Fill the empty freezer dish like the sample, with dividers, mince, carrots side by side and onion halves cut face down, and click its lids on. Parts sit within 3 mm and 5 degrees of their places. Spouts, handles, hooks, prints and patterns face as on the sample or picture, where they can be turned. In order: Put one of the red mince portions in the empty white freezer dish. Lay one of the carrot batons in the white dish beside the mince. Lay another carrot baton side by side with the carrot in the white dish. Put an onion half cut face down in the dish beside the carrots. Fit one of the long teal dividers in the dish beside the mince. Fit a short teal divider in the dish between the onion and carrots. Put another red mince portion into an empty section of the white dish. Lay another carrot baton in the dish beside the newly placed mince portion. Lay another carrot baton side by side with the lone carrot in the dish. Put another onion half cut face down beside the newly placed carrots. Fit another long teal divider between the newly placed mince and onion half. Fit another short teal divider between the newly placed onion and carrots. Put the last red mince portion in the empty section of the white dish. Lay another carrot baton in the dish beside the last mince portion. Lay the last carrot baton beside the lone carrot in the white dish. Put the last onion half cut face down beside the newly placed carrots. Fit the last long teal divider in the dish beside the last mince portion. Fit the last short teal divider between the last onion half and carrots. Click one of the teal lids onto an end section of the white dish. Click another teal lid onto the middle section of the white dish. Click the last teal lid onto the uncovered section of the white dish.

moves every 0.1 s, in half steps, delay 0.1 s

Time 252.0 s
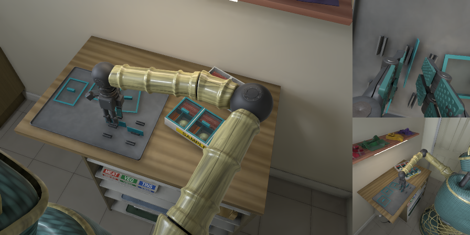C554 R447726409500600499525501597029e557647367

R498516499
R498508499
hold
hold
hold
R498500499500498500471
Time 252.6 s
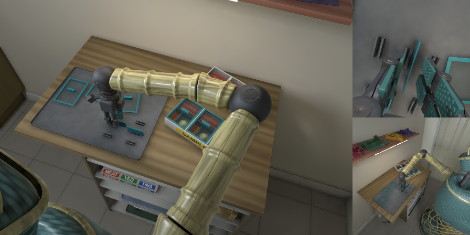C554 R447729409500600500525500597029e557649368

hold
hold
hold
hold
hold
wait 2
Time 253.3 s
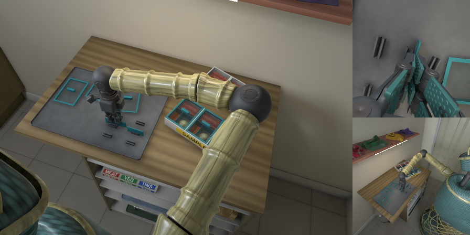C554 R447729409500600500524500597002e557649368

R500480500
R500456500e505478491
R504434500e507472488
R514426503e515470481
R547434510500504500500e533474468
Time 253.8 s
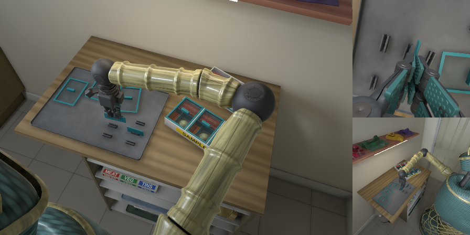C554 R448719409500600500524500597002e558645366

R578450515500506500500e557484454
R600468518500510500500e567496448
R603482519500512500500e564504448
R604490522501514498500e563508447
R605494520501514498500e558508447
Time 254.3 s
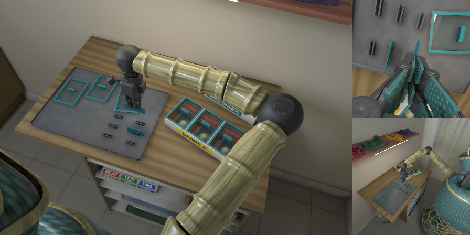C554 R470709414499600500532500595002e572642354

R608498520499514497500e556510446
R606500519498514499500e550512450
R603500519500514500500e548514449
R605498520501514498500e545512450
R603500519501516498500e539510453
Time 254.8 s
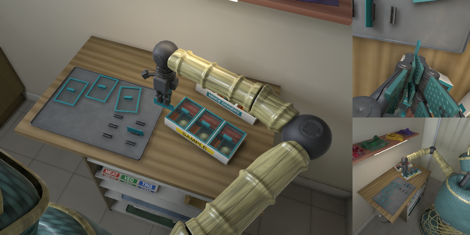C554 R499708419499600500544500590002e587645340

R603500519501516498500e535512456
R605500520501514498500e532512458
R605498520500514500500e531514460
R603498519500514500500e526512464
R605500520501514498500e523512467
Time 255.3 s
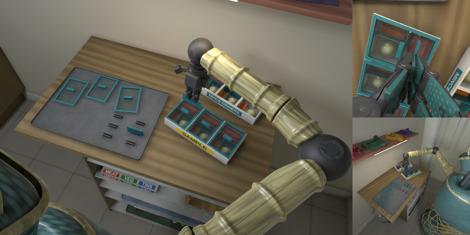C554 R528708425499600500557501582002e597649328

R605500520501514498500e519510469
R603500519501514498500e517510473
R603498519501514498500e515508476
R603500519501514498500e512508482
R605502520501516498500e510510485
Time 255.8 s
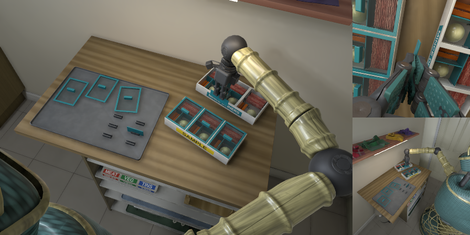C554 R557708430499600500567500574002e603652320

R603504519501516498500e507510490
R603506519501514498500e506510494
R600512520501514498500e504510497
R591518517501514498500e502508501
R576524516501514498500e501512503
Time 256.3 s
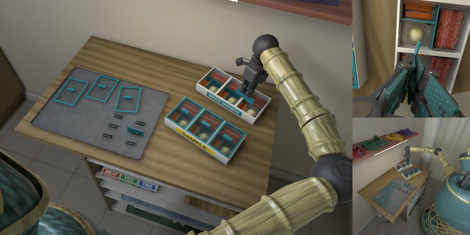C554 R585711435499600500577501564002e605654317

R557526513501510498500e500512504
R536524508501506498500e500510504
R516514504501504498500e500506504
hold
hold
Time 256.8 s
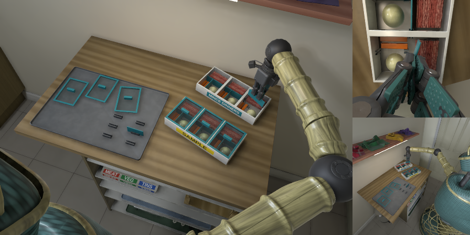C554 R597716438500600500581500559002e605657318

hold
hold
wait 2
R496496500
hold
hold
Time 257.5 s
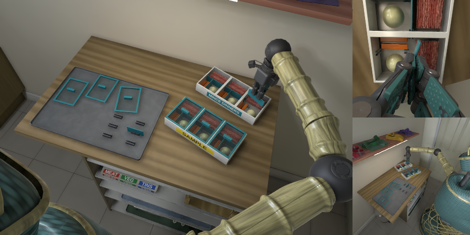C554 R596716438500600501581500559002e605657318

hold
R500512500
R501524498498498499500
R499522497498484499500
R498512499500470500500
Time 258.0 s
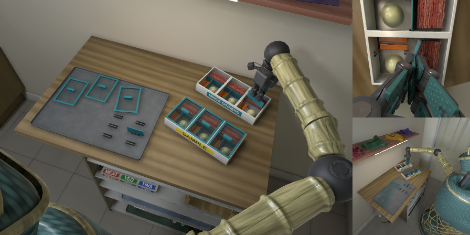C554 R597719438500600500580500560002e605658318

R498510499502464501500
R498514499502466501500e503510499
R498520499500478500500e503514499
R500520500e502512501
R499512502
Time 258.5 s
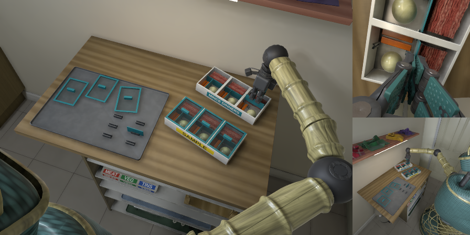C554 R597723437500600500562500579002e605660318

hold
R498500499
R498500499
R498502499
R497508501
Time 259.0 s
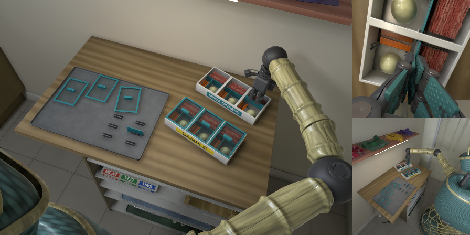C554 R597724437500600500562500579002e605660318

R497518501
R500524500
R500524500
R498518499
R498512499
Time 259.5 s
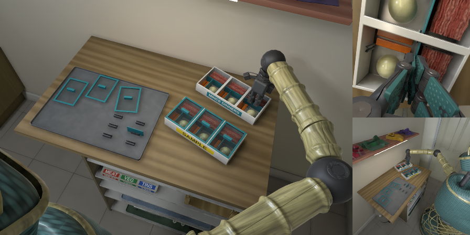C554 R597729437500600500562500579002e605661318

hold
hold
R500506500
R500502500
R500500500
R498498499500500500510
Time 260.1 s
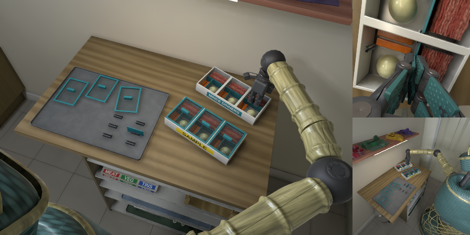C554 R597729437500600500562500579002e605661318

hold
hold
hold
hold
R499500502500500500492
hold
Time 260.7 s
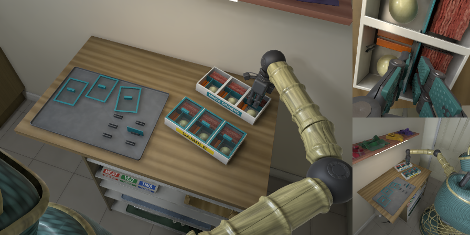C554 R597729437500600500562500579016e605661318

R498498499
hold
R498498499
hold
hold
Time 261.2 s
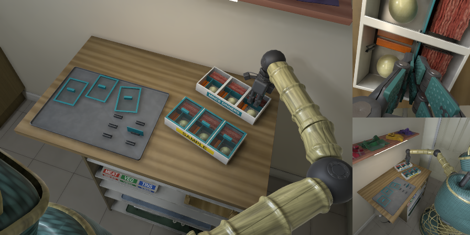C554 R597729437500600500562500579006e605661318

R498478499
R495458497e500490496
R473448492e502490492
R447450485500496500524
R421462478500494500500
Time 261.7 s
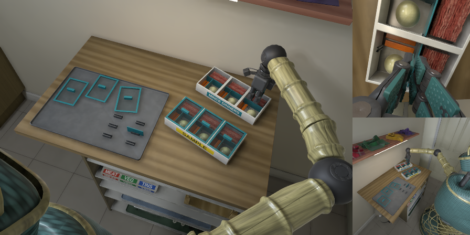C554 R593721436500600500562500579006e605660317

R404476471498492499500
R396486469498492499500e501492494
R395490471500492500500e501500498
R396496469499492502500
R396498469499492502500
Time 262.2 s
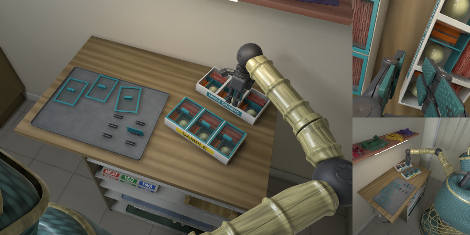C554 R568716429501600501556499583030e606656315

R394498470499492502500
R395498471499492502500e491496516
R396500469499492502500e489498521
R396500469499492502500e488494523
R396498469499492502500e482488529
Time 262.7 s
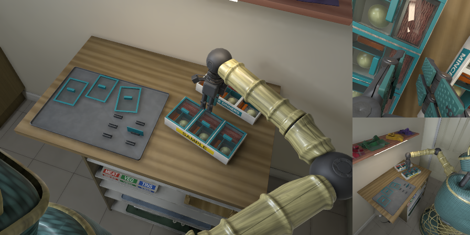C554 R540716420501600501550499587030e604654318

R395500471499492502500e480490532
R395500471499492502500e476488535
R396500469499492502500e471486541
R396500469499492502500e470486543
R398500470500492500500e469490545
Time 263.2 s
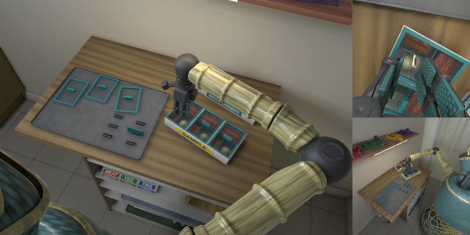C554 R512715412500600500543500590030e598650327

R396502469500492500500e462488550
R398504470499492502500e460486549
R398506470499492502500e455488553
R400510471499492502500e452494556
R408516473499492502500e451496553
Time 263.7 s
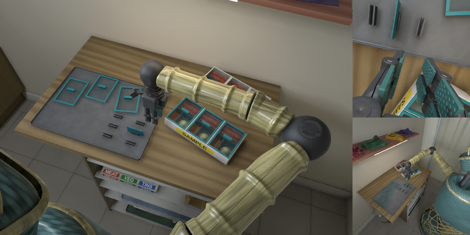C554 R485717404500600500536500593030e587646340

R424520477499492502500e458498543
R443522483500494500500e468502535
R461522488500496500500
R481514494
R494504499
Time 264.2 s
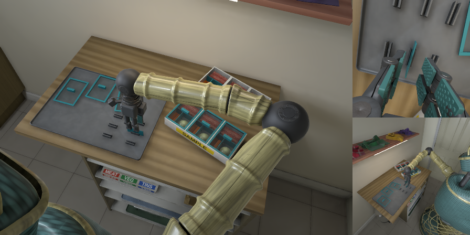C554 R468722399501600500531500595030e577646351

hold
R500500500
hold
hold
R503500499
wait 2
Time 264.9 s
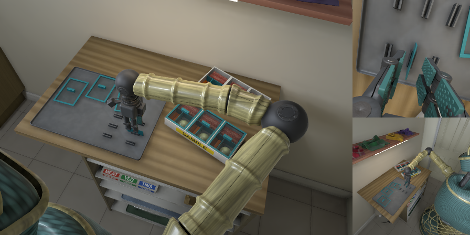C554 R468722399500600500531500595030e577646352

hold
R498516499
R498530499500498500500
R498534499e502518505
R497526501e502520505
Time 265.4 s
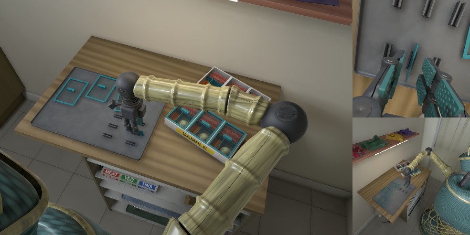C554 R468726399500600500530500595030e576647352

R498518499
R500510500
hold
hold
hold
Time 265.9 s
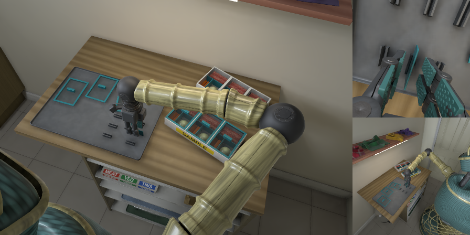C554 R468730399500600500530500595030e576650353

R498500499500500500470
hold
hold
hold
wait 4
R500478500
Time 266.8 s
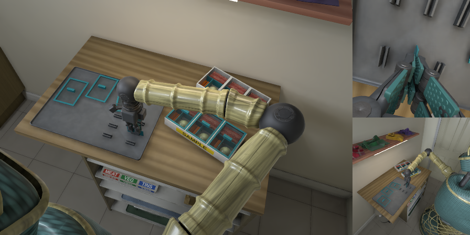C554 R468730399500600500530500595002e576650353

R502456501
R514436503500494500500e513474480
R532428508500488500500e523478469
R561436517500482500500e537486456
R587450524500474500500e550498445
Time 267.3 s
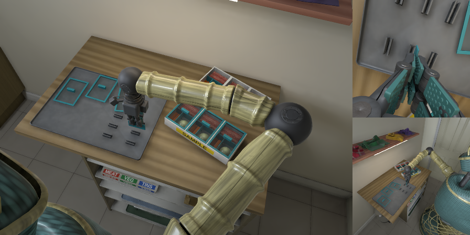C554 R472718400500600500526500597002e579645349

R603466528500470500500e552508442
R605480529500470500500e548514444
R603490528500470500500e545518447
R606494530501470498500e541520449
R607498529501470498500e537522452
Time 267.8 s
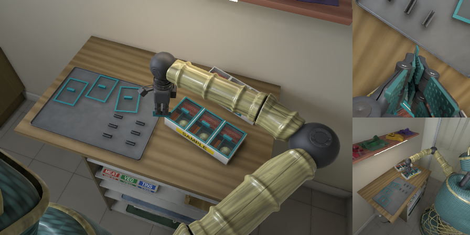C554 R498709407499600500500500600002e593648334

R609500529501470498500e535520453
R607500529501470498500e531518455
R606500530501470498500e525516461
R606500530500470500500e525518461
R606500530500472500500e520514468
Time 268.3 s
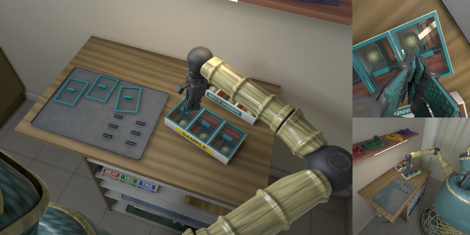C554 R528709415500600500472500596002e602653321

R606500530503472499500e516510470
R606500530503470499500e514510474
R605500529501470498500e511514483
R606502530501470498500e508514489
R607510529501470498500e507510488
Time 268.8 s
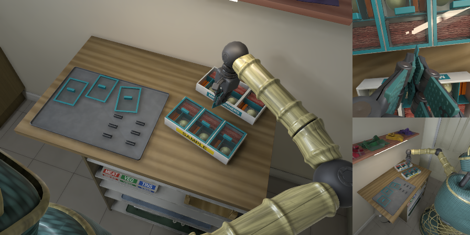C554 R557709423499600500447500585002e606657314

R605512529501470498500e504510493
R594516528503470499500e503512499
R578524524504472497500e502512501
R557528517502478496500e501514503
R537524511501484498500e500510504
